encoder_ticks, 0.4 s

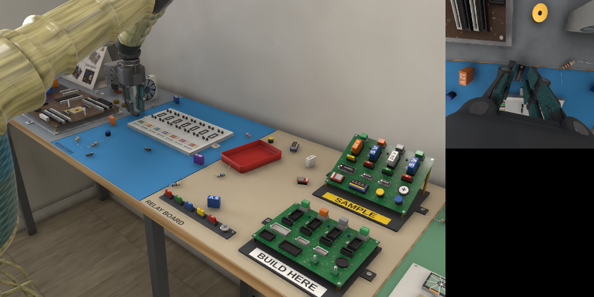R joints 108 -18 56 70 -57 -62 -10, 689 375 34, 0 1 -100, 99 -11 0, 25. Torso joints 613. Base. Camera 55 -838 556, 58 67 -46, 76 -65 0
3276,1847,2690,2843,1404,1343,1934,25,613,0,0,2048

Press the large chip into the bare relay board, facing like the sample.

3268,1844,2681,2841,1400,1354,1931,25,613,0,0,2048
